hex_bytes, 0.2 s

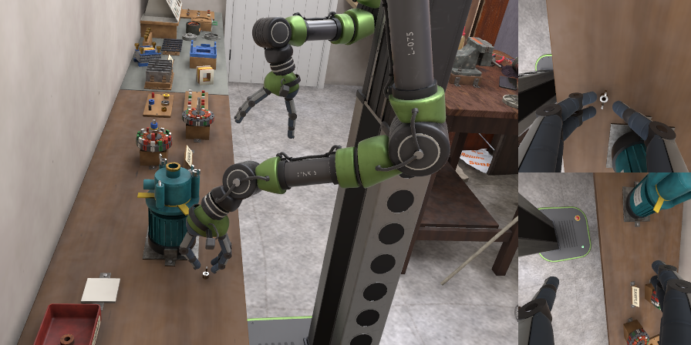R 69 566 1209, -27 95 -15, -96 -28 -9, 126, tips 0 -75 146, 12 74 147, -12 74 147. L -49 763 881, 0 100 0, -100 0 -6, 22, tips 0 20 145, 12 -19 146, -12 -19 146. Base. Camera 1607, 5 51 86, 100 -9 0

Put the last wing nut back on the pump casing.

8008008008008008000008008008008008008008008008007F88008C17FF7FF8BAD31800800800800800800800800800800800800
